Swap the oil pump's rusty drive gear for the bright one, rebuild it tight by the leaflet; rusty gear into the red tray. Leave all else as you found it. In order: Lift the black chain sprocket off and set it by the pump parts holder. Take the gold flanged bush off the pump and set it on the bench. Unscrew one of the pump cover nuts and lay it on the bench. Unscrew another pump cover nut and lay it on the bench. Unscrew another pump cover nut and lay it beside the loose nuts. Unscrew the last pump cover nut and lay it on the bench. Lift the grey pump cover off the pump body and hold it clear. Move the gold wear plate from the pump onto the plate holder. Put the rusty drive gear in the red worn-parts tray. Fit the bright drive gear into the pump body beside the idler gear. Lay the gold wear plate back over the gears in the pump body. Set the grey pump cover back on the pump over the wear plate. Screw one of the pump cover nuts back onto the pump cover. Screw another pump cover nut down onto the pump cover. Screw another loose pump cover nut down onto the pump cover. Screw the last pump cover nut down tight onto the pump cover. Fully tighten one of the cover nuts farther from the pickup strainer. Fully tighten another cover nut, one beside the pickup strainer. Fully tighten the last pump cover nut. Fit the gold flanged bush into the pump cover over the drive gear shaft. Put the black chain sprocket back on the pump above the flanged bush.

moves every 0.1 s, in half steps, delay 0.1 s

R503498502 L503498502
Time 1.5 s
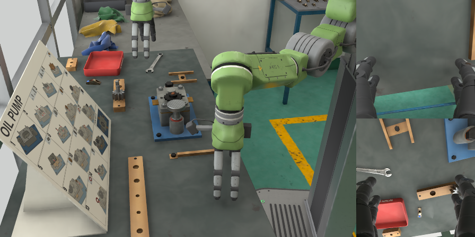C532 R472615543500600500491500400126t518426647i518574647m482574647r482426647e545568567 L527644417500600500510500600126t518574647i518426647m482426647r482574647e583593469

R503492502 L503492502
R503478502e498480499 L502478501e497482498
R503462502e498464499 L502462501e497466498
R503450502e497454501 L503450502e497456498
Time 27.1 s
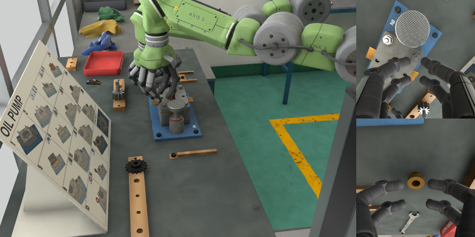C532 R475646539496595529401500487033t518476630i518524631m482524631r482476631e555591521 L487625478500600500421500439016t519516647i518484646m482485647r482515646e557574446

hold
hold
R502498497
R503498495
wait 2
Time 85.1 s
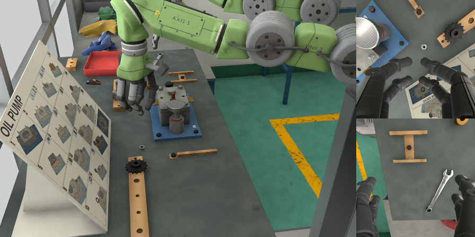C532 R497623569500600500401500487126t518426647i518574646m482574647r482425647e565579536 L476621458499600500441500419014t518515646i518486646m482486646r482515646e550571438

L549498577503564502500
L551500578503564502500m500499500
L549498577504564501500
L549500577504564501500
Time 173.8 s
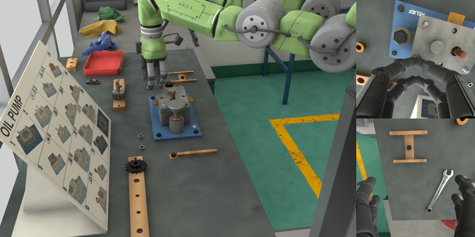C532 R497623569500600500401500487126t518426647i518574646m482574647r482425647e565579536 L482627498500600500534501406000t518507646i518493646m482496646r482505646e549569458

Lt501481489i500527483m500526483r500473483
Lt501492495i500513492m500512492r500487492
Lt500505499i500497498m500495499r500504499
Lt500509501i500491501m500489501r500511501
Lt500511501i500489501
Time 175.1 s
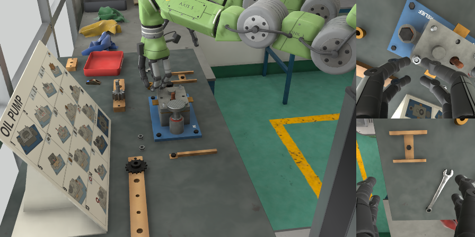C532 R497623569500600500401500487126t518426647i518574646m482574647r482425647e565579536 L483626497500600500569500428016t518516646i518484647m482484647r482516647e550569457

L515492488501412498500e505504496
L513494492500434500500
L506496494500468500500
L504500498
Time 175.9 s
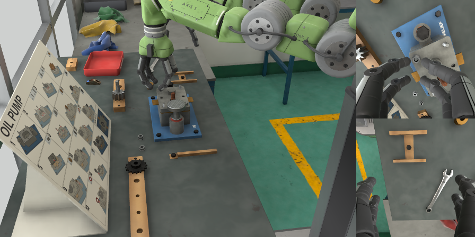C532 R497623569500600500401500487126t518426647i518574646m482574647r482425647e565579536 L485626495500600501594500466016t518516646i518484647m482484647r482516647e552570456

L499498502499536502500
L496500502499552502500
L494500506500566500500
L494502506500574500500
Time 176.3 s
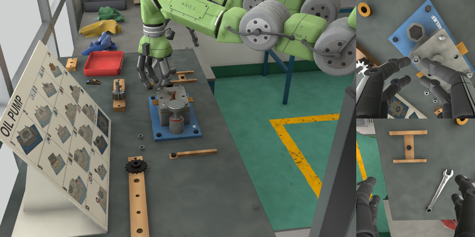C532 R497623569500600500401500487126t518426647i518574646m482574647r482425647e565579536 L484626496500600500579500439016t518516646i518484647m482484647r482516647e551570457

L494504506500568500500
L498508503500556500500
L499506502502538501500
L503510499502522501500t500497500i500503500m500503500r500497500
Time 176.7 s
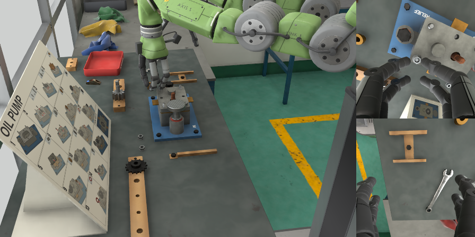C532 R497623569500600500401500487126t518426647i518574646m482574647r482425647e565579536 L482627498501600500544499410016t518516646i518484647m482484647r482516647e549571458

Lt500495500i500505500m500505500r500495500
L504502498500502500500i500505500m500505500
Lt501500500i500505500m500506500r500495500
Lt500501500i500501500m500506500r500495500
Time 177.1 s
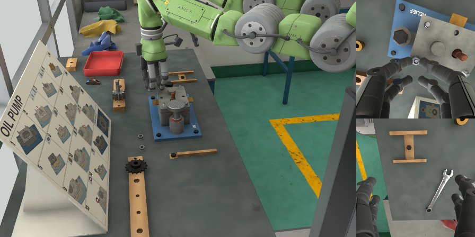C532 R497623569500600500401500487126t518426647i518574646m482574647r482425647e565579536 L482628498500600500538500407010t518513647i518487647m482489647r482511647e549572458

Lm500506500r500495500
Lm500505500r500495500
Lt500494498i500508497m500507497r500494497
Lt500485494i500522490m500519489r500482490
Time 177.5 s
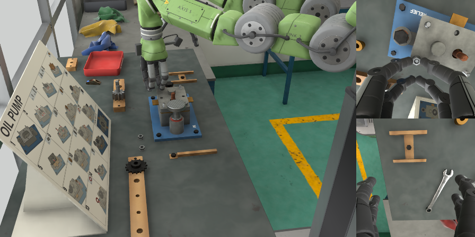C532 R497623569500600500401500487126t518426647i518574646m482574647r482425647e565579536 L482628498500600500538500407011t518514647i518488647m482493647r482507647e549572458

Lt500477488i500532481m500530480r500471481
Lt500478488i500532481m500529480r500471481
Lt500485492i500525485m500526483r500474484
L502502497499498502500t500484491i500526484m500527482r500473483
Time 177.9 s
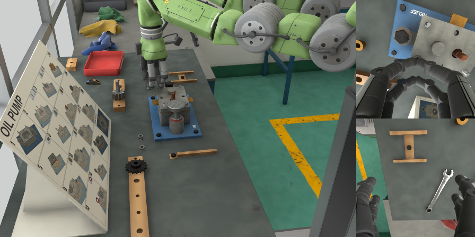C532 R497623569500600500401500487126t518426647i518574646m482574647r482425647e565579536 L482628498500600500538500408000t518508645i518494645m482496645r482506645e549572458

Lt500483490i500527483m500528481r500472482
L503502495500498500500t500482490i500528482m500529480r500471481
L503502495500496500500t500481489i500529481m500530479r500470480
hold
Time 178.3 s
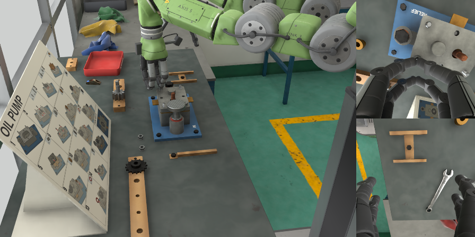C532 R497623569500600500401500487126t518426647i518574646m482574647r482425647e565579536 L482628498500600500540500408000t518508645i518494645m482496645r482505645e549572458

L505502496500498500500
L505502496500498500500
L502502497500496500500
L502500497
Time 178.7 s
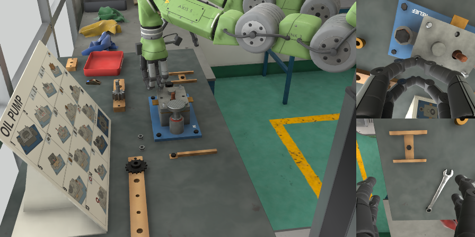C532 R497623569500600500401500487126t518426647i518574646m482574647r482425647e565579536 L482628498500600500542500409000t518508645i518494645m482496645r482505645e549572458

hold
L504498498
hold
L502496497
L502494497
hold
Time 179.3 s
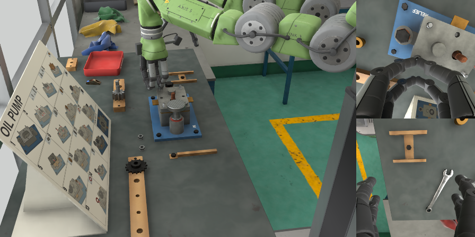C532 R497623569500600500401500487126t518426647i518574646m482574647r482425647e565579536 L482628498500600500542500409000t518508645i518494645m482496645r482505645e549572458

hold
L504496498
hold
L504496498
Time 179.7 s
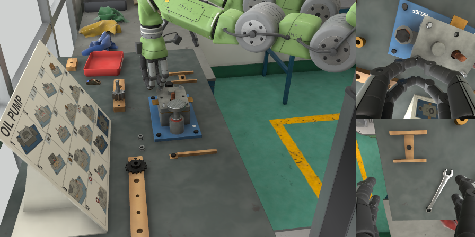C532 R497623569500600500401500487126t518426647i518574646m482574647r482425647e565579536 L482627498500600500542500409000t518508645i518494645m482496645r482505645e549572458

L502496497
L502496497
L504494498
L504494498
L504494498
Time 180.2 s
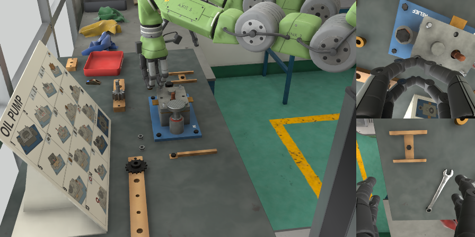C532 R497623569500600500401500487126t518426647i518574646m482574647r482425647e565579536 L482626498500600500542500409000t518508645i518494645m482496645r482505645e549571458

L502490497
L502484497
L504480498
L504478498
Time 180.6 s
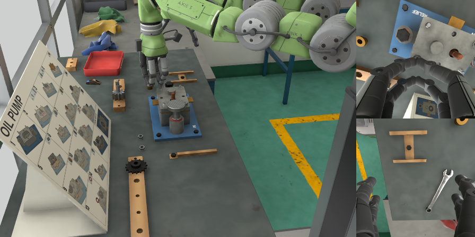C532 R497623569500600500401500487126t518426647i518574646m482574647r482425647e565579536 L482624497500600500542500409000t518508645i518494645m482496645r482505645e549570458

L503478499
L504486498
hold
hold
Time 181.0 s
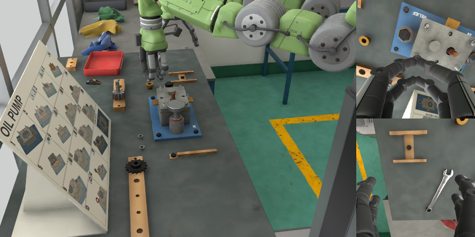C532 R497623569500600500401500487126t518426647i518574646m482574647r482425647e565579536 L482621498500600500542500409000t518508645i518494645m482496645r482505645e549568458

hold
L496498488500502500500
L489498478500508500500
L478498458500516500500
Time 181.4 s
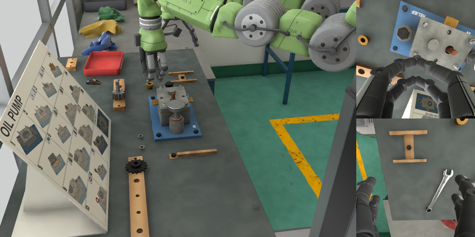C532 R497623569500600500401500487126t518426647i518574646m482574647r482425647e565579536 L482621496500600500541500409000t518508645i518494645m482496645r482505645e549568458

L467502442500522500500
Re497498501 L457506428500526500500e471512471
L455510421500528500500
L461522430500524500500
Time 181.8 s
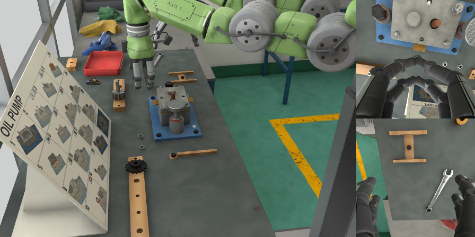C532 R497623569500600500401500487126t518426647i518574646m482574647r482425647e565579536 L473622484500600500525500403000t518508645i518494645m482496645r482505645e544569453

L471540447501518503500
L485564468501512503500
L496578485
L501576496499502502500
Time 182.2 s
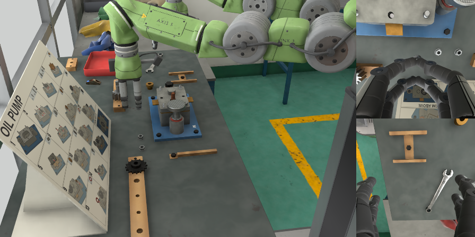C532 R497623569500600500401500487126t518426647i518574646m482574647r482425647e565579536 L467635474501600500513500401000t518508645i518494645m482496645r482505645e540575448

L503566499
L503546499
L504530498t500482489m500529480
L504512498t500488493i500520488m500520487r500479487
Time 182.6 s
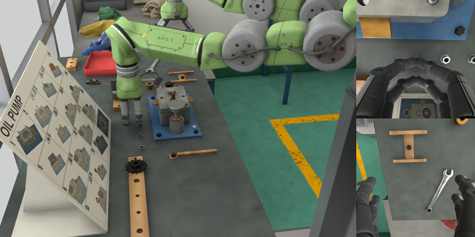C532 R497623569500600500401500487126t518426647i518574646m482574647r482425647e565579536 L467646474500600500513500401000t518508645i518494645m482496645r482505645e540579448

Lt500501499i500502497m500501497r500498497
Lt500510502i500488501m500487501r500512501
Lt500512502i500485502m500486502r500514502
Lt500513503
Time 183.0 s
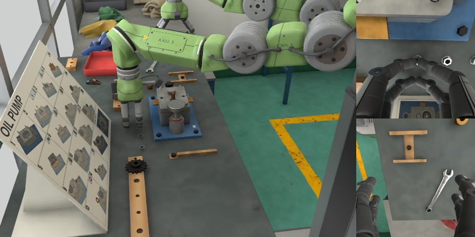C532 R497623569500600500401500487126t518426647i518574646m482574647r482425647e565579536 L467646474500600500513500401006t518512645i518491644m482490645r482510645e540579448

Lt500507501i500493502m500493501
Lt500501500
Lt500498500
hold
hold
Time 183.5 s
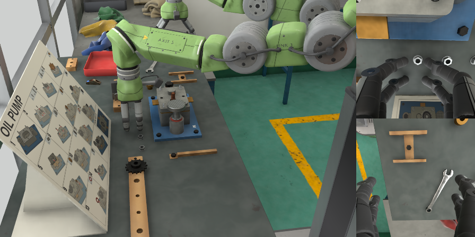C532 R497623569500600500401500487126t518426647i518574646m482574647r482425647e565579536 L467646474500600500513500401024t518520647i518480647m482481647r482519647e540579448

hold
L502486497
L501474496t500497500i500503500m500503500r500497500
L502470497500508500500t500496498i500506498m500505498r500495498
L506472499500520500500t500489496i500516494m500516494r500484494
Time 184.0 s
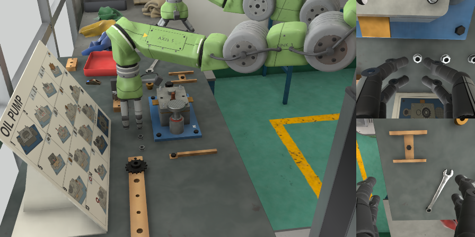C532 R497623569500600500401500487126t518426647i518574646m482574647r482425647e565579536 L467644474500600500513500401023t518519647i518480647m482481647r482519647e540579448

L505462503500538500500t500499500i500502500m500502500r500498500
L506446506500556500500t500494498i500509497m500508497r500491497
L506434509500572500500t500504502i500494503m500493503r500507503
L510430510500580500500i500495502
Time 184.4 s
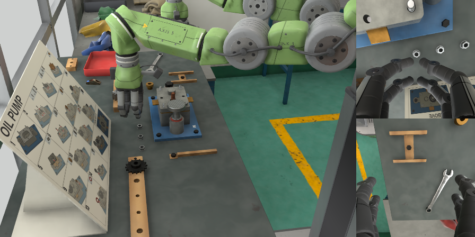C532 R497623569500600500401500487126t518426647i518574646m482574647r482425647e565579536 L467636475500600500486500401008t518513645i518489645m482489644r482511644e541577448

L523436508500584500500t500504502m500494503
L540448508498586499500
L562468508499586497500
L576484508499584497500
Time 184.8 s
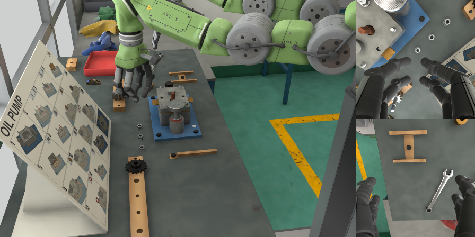C532 R497623569500600500401500487126t518426647i518574646m482574647r482425647e565579536 L472623477499600500432499427015t518516646i518484647m482484646r482516646e543575449

L588496506498584499500
Re497502501 L592498507498586499500e566520492
L593502505499584497500
L589504507499580497500
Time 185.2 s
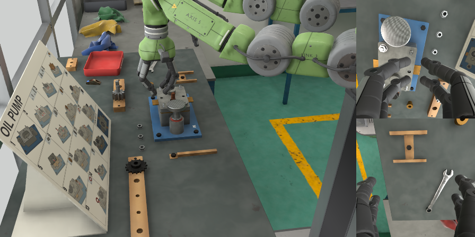C532 R497623569500600500401500487126t518426647i518574646m482574647r482425647e565579536 L489620479499600500402499481016t518516646i518484647m482484647r482516646e556582448

L576514506499568497500
L558516503499552497500
L538522501499532497500
L522522500499518497500
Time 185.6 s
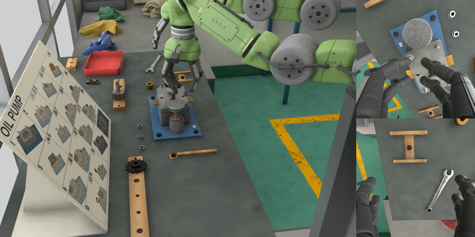C532 R497623569500600500401500487126t518426647i518574646m482574647r482425647e565579536 L504622480499600500405499531016t518516646i518484647m482484647r482516646e568587445

L510516500
L504504498
hold
hold
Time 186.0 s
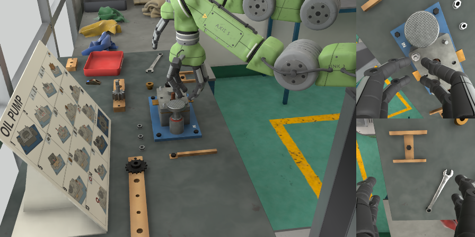C532 R497623569500600500401500487126t518426647i518574646m482574647r482425647e565579536 L506625481500600500408500539016t518516646i518484647m482484647r482516646e570589445

L504502498
L503508499
L501512498
L502514497e500504500
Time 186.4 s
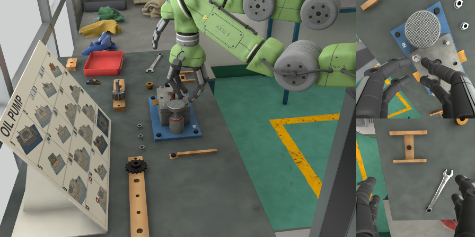C532 R497623569500600500401500487126t518426647i518574646m482574647r482425647e565579536 L507627481500600500408500538016t518516646i518484647m482484647r482516646e570590445

L502514497e503502499
L504512498e502502501
L504508498
hold
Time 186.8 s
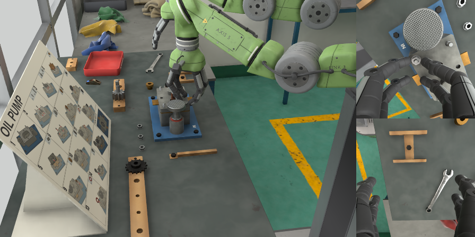C532 R497623569500600500401500487126t518426647i518574646m482574647r482425647e565579536 L507630481500600500408500538016t518516646i518484647m482484647r482516646e571591444

hold
Lt500498500i500503500m500503500r500498500
Lt500495500i500505500m500505500r500496500
Lm500505500
Lt500501500i500505500m500505500r500496500
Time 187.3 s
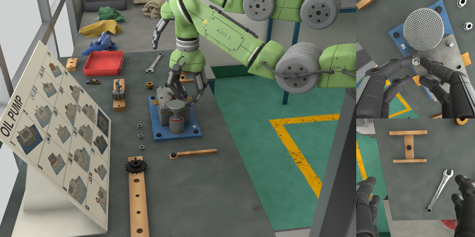C532 R497623569500600500401500487126t518426647i518574646m482574647r482425647e565579536 L507630481500600500408500538010t518513647i518487647m482488647r482513646e571591444

Lt500501500i500501500m500505500r500496501
Lm500505500r500496501
Lm500505500r500495500
Lm500504500r500494500
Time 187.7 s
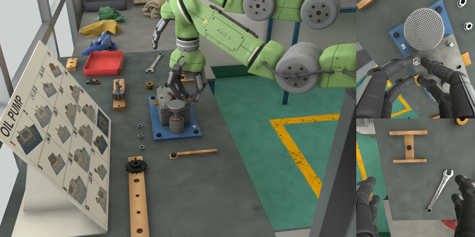C532 R497623569500600500401500487126t518426647i518574646m482574647r482425647e565579536 L507630481500600500408500538011t518515647i518488647m482492647r482510647e571591444

L501500498t500489495i500516493m500514493r500485493
Lt500478489i500530483m500527482r500472482
Lt500472484i500540473m500537471r500463472
Lm500536473
Lt500481489i500533478m500534476r500466476
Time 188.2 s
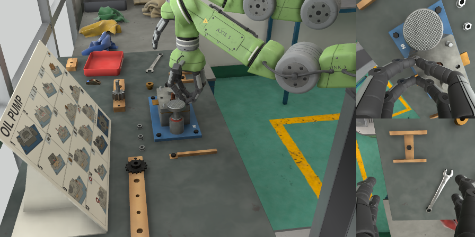C532 R497623569500600500401500487126t518426647i518574646m482574647r482425647e565579536 L507629481500600500408500538000t518506643i518493645m482496645r482505646e571591444

Lt500480488i500534477m500534475r500466475
Li500535476m500535474r500465474
L501504498500496500500
L497504501500476500500
L494504501500456500500i500534477m500534475r500466475
